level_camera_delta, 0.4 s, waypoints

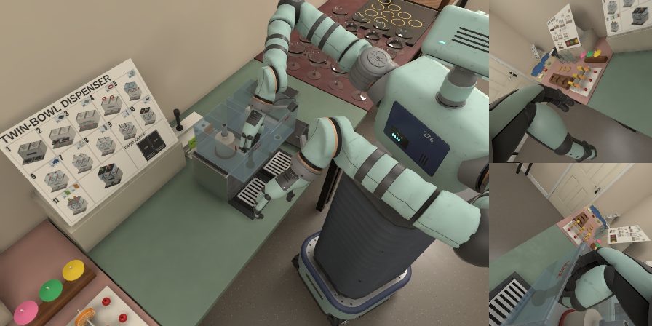R 26 764 668, -2 100 -2, -61 -3 -79, 19, tips 13 24 104, 20 55 105, 5 57 105. L 70 645 395, -1 100 0, 87 1 50, 65, tips 13 0 105, 20 -78 106, 6 -78 105. Base. Camera 1807, 1 78 62, 100 -1 0

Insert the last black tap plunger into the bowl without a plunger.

R500500500500500499507t500495500i500503500m500502500 L500500500500500500500t500500500i500500500m500500500 B500500500
